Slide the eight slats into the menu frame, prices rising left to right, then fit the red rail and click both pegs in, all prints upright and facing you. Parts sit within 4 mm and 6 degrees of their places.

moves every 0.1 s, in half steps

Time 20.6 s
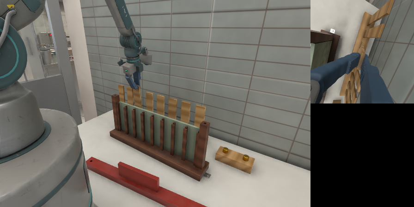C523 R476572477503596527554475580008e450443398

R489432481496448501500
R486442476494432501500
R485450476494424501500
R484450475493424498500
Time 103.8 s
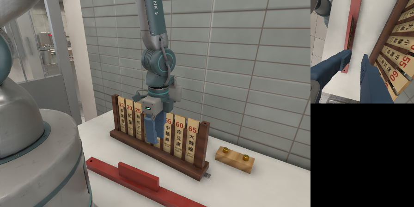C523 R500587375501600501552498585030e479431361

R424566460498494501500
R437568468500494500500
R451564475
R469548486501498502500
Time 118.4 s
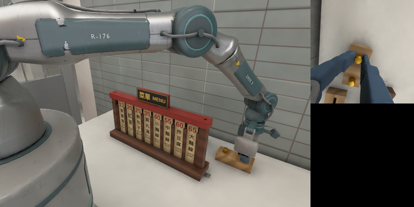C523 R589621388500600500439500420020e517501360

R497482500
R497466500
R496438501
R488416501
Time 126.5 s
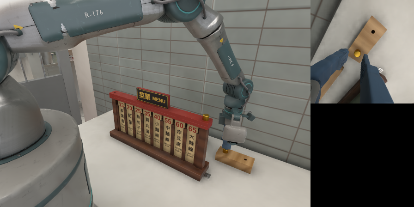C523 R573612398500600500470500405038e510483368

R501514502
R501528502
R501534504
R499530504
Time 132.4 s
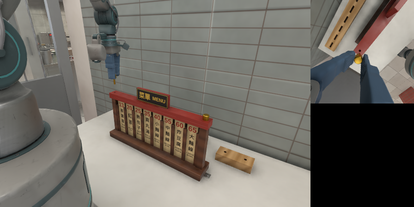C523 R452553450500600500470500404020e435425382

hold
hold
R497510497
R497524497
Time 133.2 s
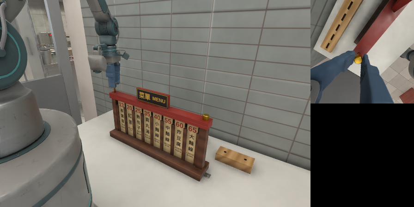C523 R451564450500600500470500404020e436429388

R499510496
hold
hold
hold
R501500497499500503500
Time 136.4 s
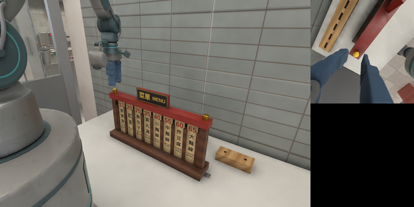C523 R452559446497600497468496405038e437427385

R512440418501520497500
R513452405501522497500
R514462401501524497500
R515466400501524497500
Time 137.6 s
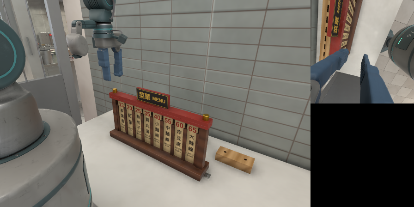C523 R458543407500600500439500421038e432409349

R500498497500500500500
hold
hold
hold
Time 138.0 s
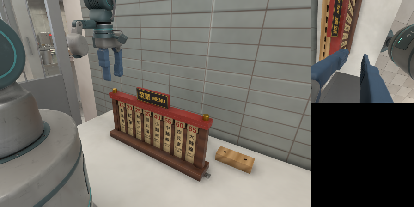C523 R458543407500600500439500421038e432409349

hold
hold
hold
hold
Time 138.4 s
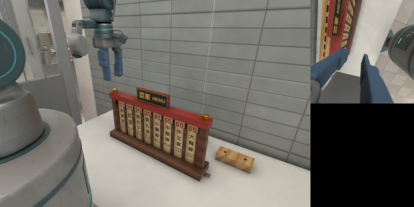C523 R458543407500600500439500421038e432409349

hold
hold
hold
hold
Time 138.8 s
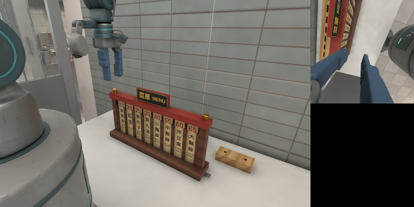C523 R458543407500600500439500421038e432409349

done
